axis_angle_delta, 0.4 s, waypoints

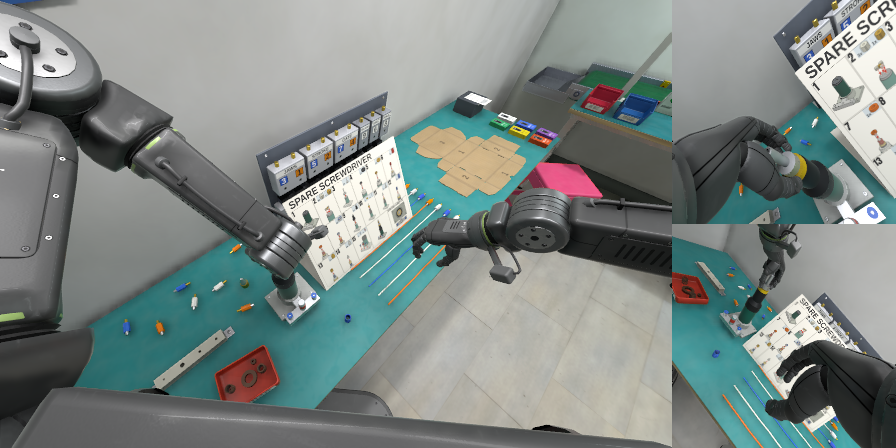R 402 -167 257, 0 0 -100, 50 87 0, 31, tips 13 18 105, 20 61 105, 5 61 105, -8 34 56, -18 33 50. L 396 156 219, 3 -4 -100, -67 -75 1, 32, tips 13 -17 104, 20 -62 105, 5 -62 105, -8 -33 55, -18 -32 50. Base. Head 4 52. Camera 128 5 702, 61 5 -79, 8 -100 0

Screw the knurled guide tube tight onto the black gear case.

right position: 0.0 0.0 0.0; rotation: -0.62 -0.23 0.75 0.3; gripper: 3.1; thumb: 0.0 0.0 0.0; index: 0.0 0.0 0.0; middle: 0.0 0.0 0.0; ring: 0.0 0.0 0.0; little: 0.1 0.0 -0.1
left position: 0.1 0.1 0.1; rotation: 0.11 -0.05 0.99 7.4; gripper: 3.2; thumb: 0.0 0.0 0.0; index: 0.0 0.1 0.0; middle: 0.0 0.0 0.0; ring: 0.0 0.0 0.0; little: 0.0 0.0 0.0
base: 0.0 0.0 0.0
